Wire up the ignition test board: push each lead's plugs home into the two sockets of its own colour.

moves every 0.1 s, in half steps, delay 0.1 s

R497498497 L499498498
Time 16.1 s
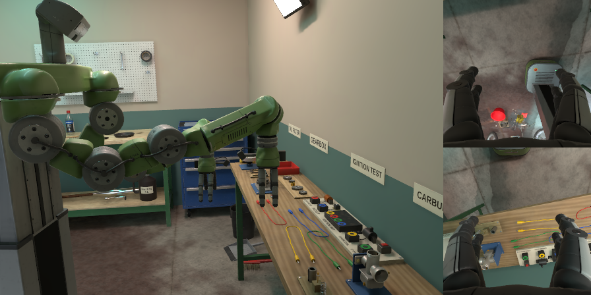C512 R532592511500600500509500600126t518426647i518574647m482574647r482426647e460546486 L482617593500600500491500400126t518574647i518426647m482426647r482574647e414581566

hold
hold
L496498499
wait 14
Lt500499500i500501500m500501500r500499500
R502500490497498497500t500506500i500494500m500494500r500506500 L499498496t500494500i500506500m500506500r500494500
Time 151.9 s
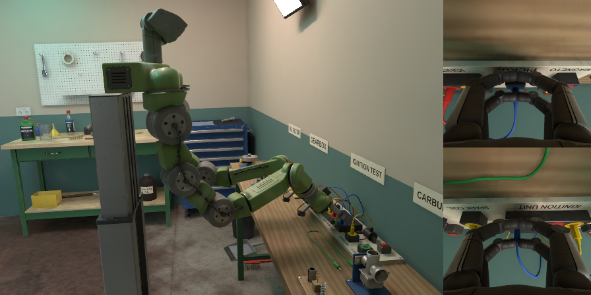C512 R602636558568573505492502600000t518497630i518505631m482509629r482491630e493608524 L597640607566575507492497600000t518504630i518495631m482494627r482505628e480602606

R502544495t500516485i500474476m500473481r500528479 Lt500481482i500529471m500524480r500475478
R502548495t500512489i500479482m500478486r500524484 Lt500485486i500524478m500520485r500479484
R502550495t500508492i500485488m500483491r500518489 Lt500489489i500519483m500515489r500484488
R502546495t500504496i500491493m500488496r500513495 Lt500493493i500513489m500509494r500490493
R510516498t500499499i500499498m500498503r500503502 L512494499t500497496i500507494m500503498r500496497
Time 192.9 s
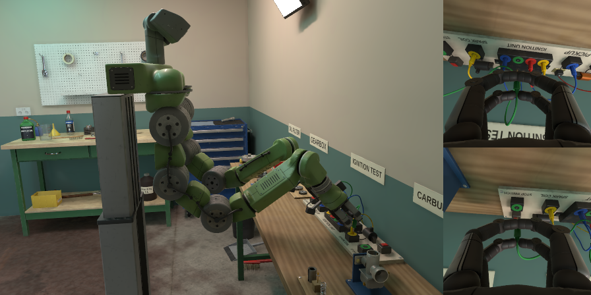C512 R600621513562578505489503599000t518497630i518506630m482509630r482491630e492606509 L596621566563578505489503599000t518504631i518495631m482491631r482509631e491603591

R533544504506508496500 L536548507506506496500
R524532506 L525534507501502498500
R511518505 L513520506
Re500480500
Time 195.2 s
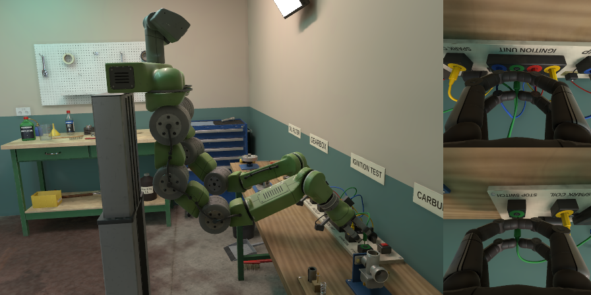C512 R607631514569573502493504600000t518497630i518506630m482509630r482491630e489607510 L602631568564577505492500600000t518504631i518495631m482491631r482509631e493605592

R500506500 L499504502
R500504500 L499504502
R499502502 L497504501
R497502501 L497504501
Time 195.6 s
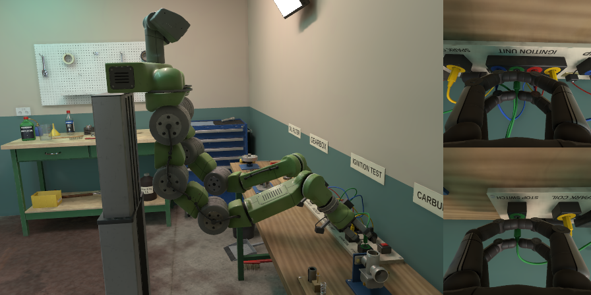C512 R607632514569572502493504600000t518497630i518506630m482509630r482491630e489607510 L602632568564577505492500600000t518504631i518495631m482491631r482509631e492605592

R497504501
hold
hold
hold
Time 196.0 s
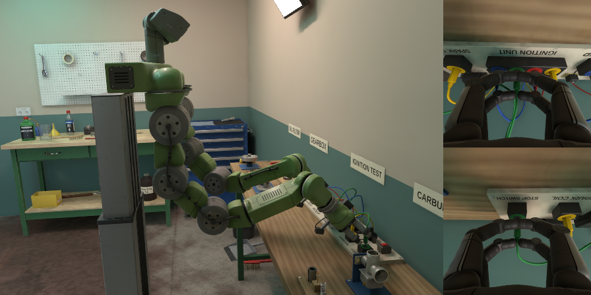C512 R607633514569572502493504600000t518497630i518506630m482509630r482491630e489607510 L602632568564576505492500600000t518504631i518495631m482491631r482509631e492605592

R498500499
R498498499
hold
R498498499
R498500499
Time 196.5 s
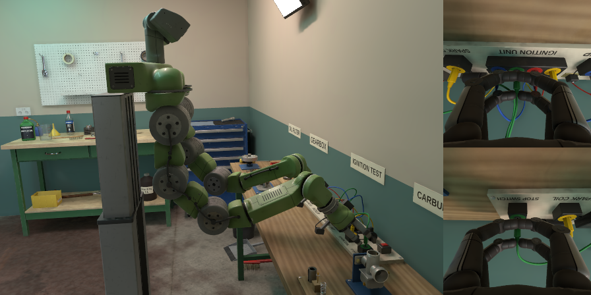C512 R607633513569572502493504600000t518497630i518506630m482509630r482491630e489607510 L602632568564576505492500600000t518504631i518495631m482491631r482509631e492605592

R500502500
hold
hold
hold
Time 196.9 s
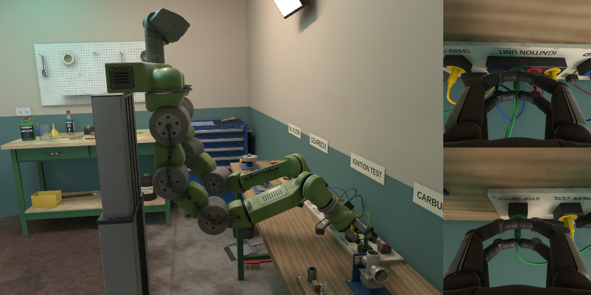C512 R607633513569572502493504600000t518497630i518506630m482509630r482491630e489607510 L602632568564576505492500600000t518504631i518495631m482491631r482509631e492605592

R497506501 L499506502
R497512501 L499512502
R497516501 L499516502
R497518501 L498520504
